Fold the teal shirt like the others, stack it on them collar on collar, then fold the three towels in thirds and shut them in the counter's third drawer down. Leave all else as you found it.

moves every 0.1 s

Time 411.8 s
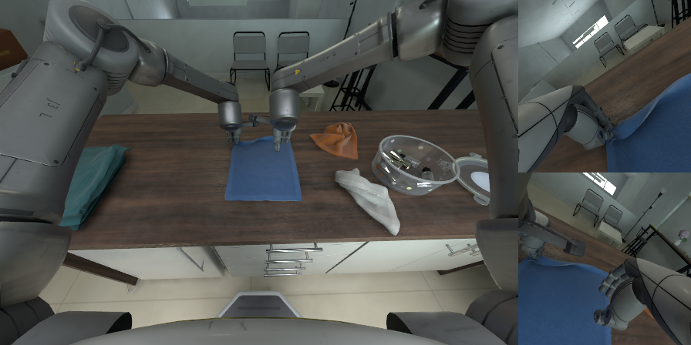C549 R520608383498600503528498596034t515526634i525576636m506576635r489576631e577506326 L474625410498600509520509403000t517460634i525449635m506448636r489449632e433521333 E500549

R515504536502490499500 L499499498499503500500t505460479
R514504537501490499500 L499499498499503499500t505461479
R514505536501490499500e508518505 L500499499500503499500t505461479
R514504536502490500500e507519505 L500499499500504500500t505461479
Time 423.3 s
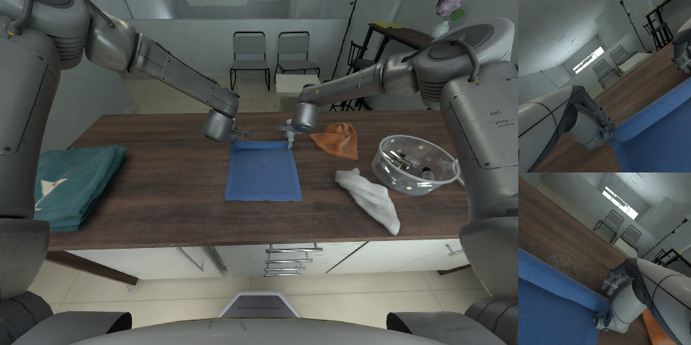C549 R533627409500600508499492600046t513520634i525582636m506581635r489583631e584526331 L473614398499596528503528404000t517460634i525449635m506448636r489449632e425508328 E500549

Lt505461479
Lt505461479
Lt505461479
R500500499 Lt505461479
Lt505461479
Lt505461479
Lt505461479
Rt500500499 Lt505461479
Rt500503500i500498500m500498500r500499500 Lt505461479
Rt501505500i500495500m500495500r500496500 Lt505461479
Ri500495500 Lt505461479
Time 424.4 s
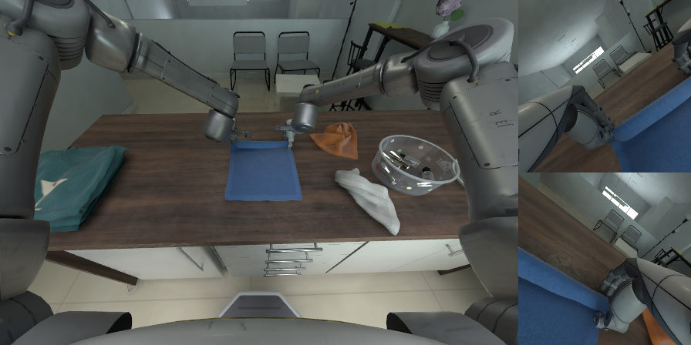C549 R533627409500600508499492600042t514521634i525580636m506579635r489581631e584526331 L473614398499596528503528404000t517460634i525449635m506448636r489449632e425508328 E500549

Rt501505500i500494500m500495500r500496500 Lt505461479
Rt501504500i500494500m500495500r500496500 Lt505461479
Rt501504500i500494500m500495500r500496500 Lt505461479
Rt501504500i500494500m500495500r500496500 Lt505461479
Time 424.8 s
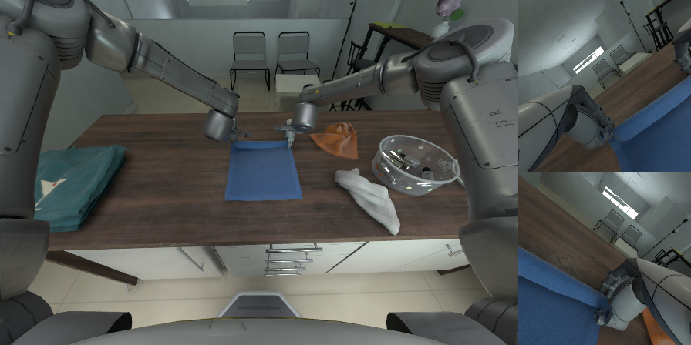C549 R533627409500600508499492600031t514526634i525572636m506573635r489576631e584526331 L473614398499596528503528404000t517460634i525449635m506448636r489449632e425508328 E500549

Rt501504500i500494500m500495500r500496500 Lt505461479
Rt501504500i500494500m500495500r500496500 Lt505461479
Rt501505500i499494500m500495500r500496500 Lt505461479
Rt501505500i499494500m500495500r500496500 Lt505461479
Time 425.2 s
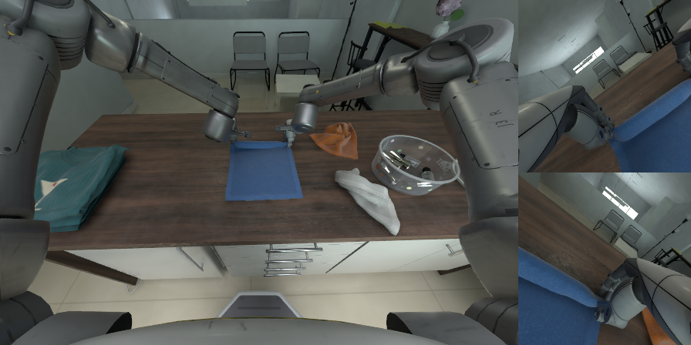C549 R533627409500600508499492600019t515530634i525564636m506566635r489570631e584526331 L473614398499596528503528404000t517460634i525449635m506448636r489449632e425508328 E500549

Rt501505500i500494500m500495500r500496500 Lt505461479
Rt501505500i500494500m500495500r500496500 Lt505461479
Rt501505500i500493500m500495500r500496500 Lt505461479
Rt501506500i500493499m500495500r500496500 Lt505461479
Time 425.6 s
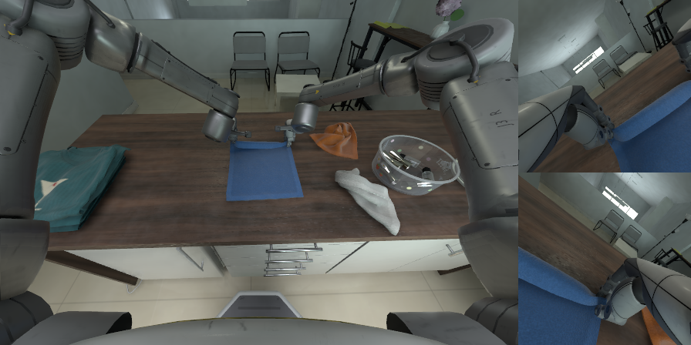C549 R533627409500600508499492600009t516534635i525558637m506560636r489565631e584526331 L473614398499596528503528404000t517460634i525449635m506448636r489449632e425508328 E500549

Rt501507500i500492498m500494500r500496500 Lt505461479
Rt501508499m500494499r500496500 Lt505461479
Rt501509499m500494499r500496500 Lt505461479
Rt501511497i498495498m500497498r500495500 Lt505461479
